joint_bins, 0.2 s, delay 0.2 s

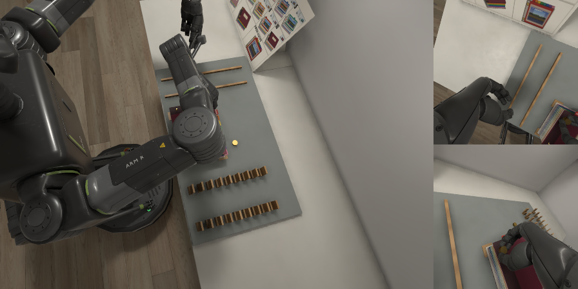R joints 110 0 -107 87 82 -104 143, 488 4 882, 0 0 -100, 51 -86 0, 11, tips 15 33 124, 24 59 125, 6 59 126, -10 42 56, -22 42 51. L joints 95 42 -74 80 97 -103 92, 520 201 947, -44 -59 -67, -42 -53 74, 15, tips 15 -32 125, 24 -62 126, 6 -62 126, -10 -41 66, -21 -40 59. Torso joints 215. Base. Camera 292 -346 1592, 22 25 -94, 90 -42 9

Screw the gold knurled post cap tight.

130 135 127 143 116 139 111 42 128 126 128 128 130 128 128 130 128 128 128 128 128 128 128 128 128 128 128 128 128 128 38 128 128 128 128 128 128 128 128 128 128 128 128 128 128 128 128 128 128 128
